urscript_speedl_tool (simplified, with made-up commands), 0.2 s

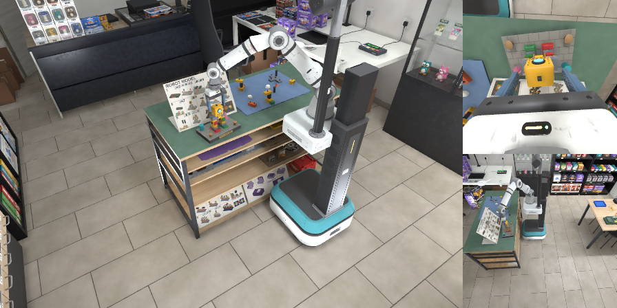R -125 946 1526, 0 100 0, -78 0 -62, 90. Base. Camera 1120, -3 65 76, 100 4 0

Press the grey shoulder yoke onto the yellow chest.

speedl(in_tool([-0.034, -0.100, -0.147, 0.01, 0.00, 0.48]), a=5)
rq_move(46)
set_base([0.000, 0.000, 0.00])
